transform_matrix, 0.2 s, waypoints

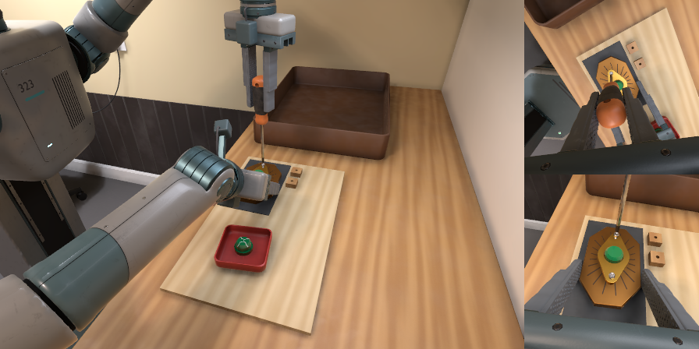R 583 -68 829, 16 76 -63, 98 -20 0, 88. L 595 -6 997, 0 0 -100, 86 -52 0, 33. Base. Camera 674 -622 1256, -10 81 -58, 99 11 -2
right matrix: 0.127 0.980 0.156 0.583 0.615 -0.201 0.762 -0.068 0.778 0.000 -0.628 0.829; gripper: 0.088
left matrix: 0.517 0.856 -0.004 0.595 0.856 -0.517 0.000 -0.006 -0.002 -0.004 -1.000 0.997; gripper: 0.033
base: 0.000 0.000 0.000

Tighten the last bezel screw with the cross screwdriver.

right matrix: 0.128 0.980 0.156 0.583 0.619 -0.201 0.759 -0.068 0.775 -0.001 -0.632 0.828; gripper: 0.077
left matrix: -0.066 0.998 -0.004 0.598 0.998 0.066 0.000 -0.007 0.000 -0.004 -1.000 0.997; gripper: 0.000
